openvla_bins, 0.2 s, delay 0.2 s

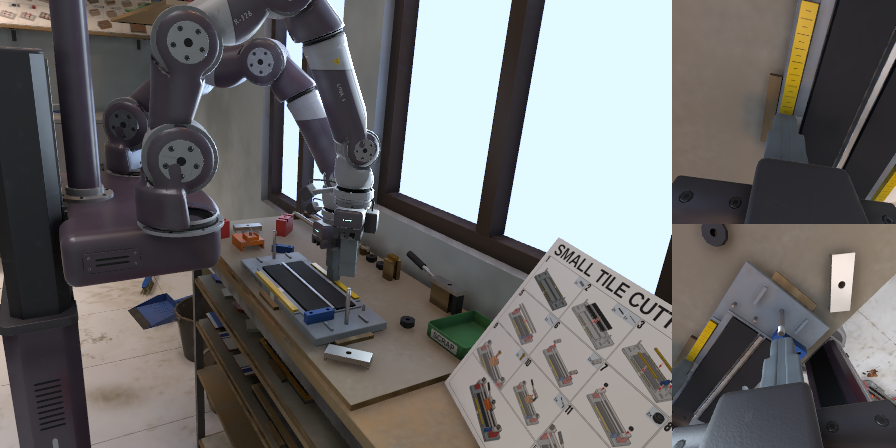R 22 82 907, -6 95 31, -20 29 -94, 0. L -5 112 1115, -6 95 31, -87 10 -49, 0. Base. Camera 497, 6 -95 -30

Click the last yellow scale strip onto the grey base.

130 129 129 128 128 128 103 129 113 125 128 128 128 0 128 128 128
